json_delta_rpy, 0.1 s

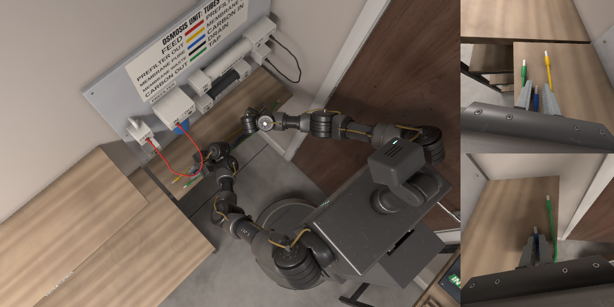R 614 -159 876, 25 -64 -73, -93 -36 0, 9. L 586 290 876, 15 67 -72, 98 -21 0, 22. Base. Camera 195 398 2321, 23 -20 -95, -64 -77 1

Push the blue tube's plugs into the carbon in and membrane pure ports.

{"right": {"grip": 0.00}, "left": {"position": {"x": -0.2, "y": -6.3, "z": 0.0}}}
